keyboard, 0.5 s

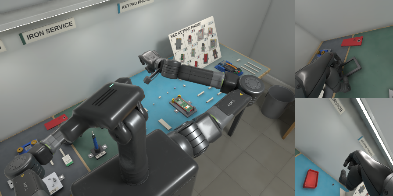R -6 654 863, -17 83 53, -58 -52 63, 4, tips 18 34 106, 18 61 108, 7 44 74, -10 40 66, -21 39 59. L -373 927 649, 0 100 1, 99 0 -13, 27, tips 16 -19 106, 16 -78 108, 6 -44 67, -10 -40 59, -21 -40 54. Base. Camera 1743, 1 71 70, 100 -1 0

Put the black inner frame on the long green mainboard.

L> r22 s1 x15 thumb 0 -1 -1 middle 0 -1 -4 ring -1 -2 -3 little -1 -2 -2
